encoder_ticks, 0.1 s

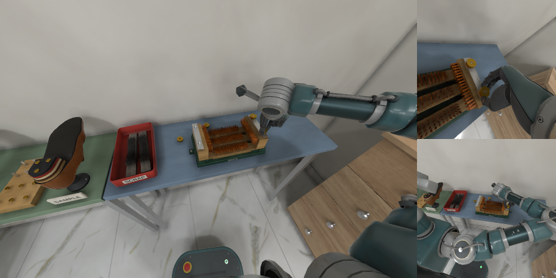R joints 117 62 -115 122 64 -91 105, 495 -267 917, 0 2 -100, 69 -72 -1, 20, tips 10 30 124, 24 64 125, 6 66 124, -10 43 56, -22 42 51. Torso joints 580. Base. Camera 131 -12 1300, 66 -7 -75, -11 -99 0
3375,2756,741,3440,2779,1008,3242,20,10,30,124,24,64,125,6,66,124,-10,43,56,-22,42,51,580,0,0,2048

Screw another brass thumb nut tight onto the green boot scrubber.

3355,2644,743,3342,2898,855,3539,6,24,50,117,22,55,123,5,55,121,-10,42,56,-21,41,51,580,0,0,2047
